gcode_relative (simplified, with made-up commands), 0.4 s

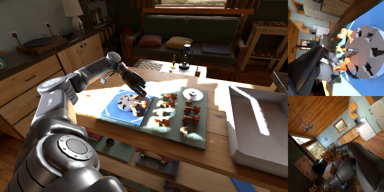R 363 -352 601, 100 3 -9, 5 -97 23, 96, tips 15 -12 123, 21 106 124, 4 106 125, -13 107 122, -28 104 102. L 436 517 76, 53 -23 -82, 25 96 -10, 8, tips 14 -34 125, 24 -56 126, 6 -58 125, -10 -43 56, -22 -42 51. Base. Head 49 38. Camera 75 67 534, 49 59 -64, 75 -66 -4

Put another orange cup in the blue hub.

T1 G91 G1 X0.0 Y-0.3 Z-0.1
T2 G91 G1 X-0.6 Y-0.3 Z-11.3 A0.7 B2.1 C0.1 S0.0
